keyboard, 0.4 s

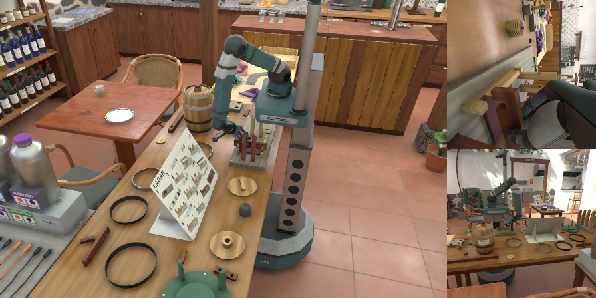R 128 952 1421, 64 75 -15, 21 1 98, 6, tips 15 34 124, 21 55 126, 4 55 125. Base. Camera 1049, 0 57 82, 100 0 0

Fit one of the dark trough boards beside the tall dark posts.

> d1 f5 x6
